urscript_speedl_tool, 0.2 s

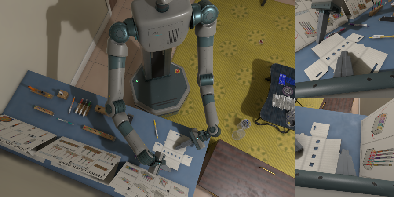R 74 1530 67, 53 82 -23, -40 0 -92, 0. L 134 1534 201, -84 43 -34, -37 1 93, 0. Base. Camera 1552, -4 94 33, 100 4 0

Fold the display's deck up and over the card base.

speedl(in_tool([0.000, 0.000, 0.000, 0.00, 0.00, 0.00]), a=5) # right
rq_move(255) # right
speedl(in_tool([0.000, -0.001, 0.003, 0.00, 0.00, 0.00]), a=5) # left
rq_move(255) # left
set_base([0.000, 0.000, 0.00])
